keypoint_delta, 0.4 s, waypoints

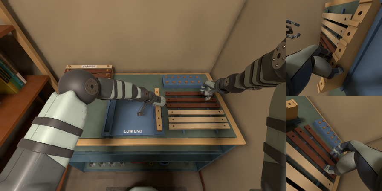R 311 488 426, -1 100 1, -1 -1 100, 32, tips 13 17 105, 20 62 105, 5 62 105, -8 34 56. L 83 595 444, 0 89 46, -100 -3 5, 20, tips 13 -23 104, 17 -56 105, 3 -56 105, -10 -55 102. Base. Head 0 49. Camera 670, 0 75 66, 100 0 0

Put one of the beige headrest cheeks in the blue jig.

R500500501500500493501500502t500500500i500500499m500500500r500500499 L499501500505499500496499500t500501500r500500500 B500500500 E500499
